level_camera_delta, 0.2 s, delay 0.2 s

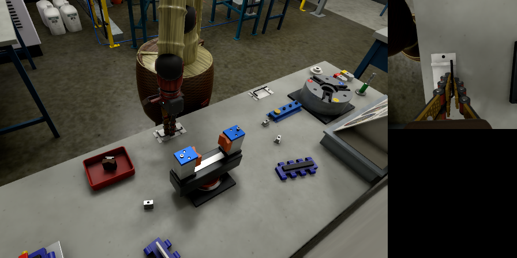R -42 657 597, 1 100 0, 53 0 -85, 5. Camera 692, 5 73 68, 100 -7 0

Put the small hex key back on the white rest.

R501509500500500500495
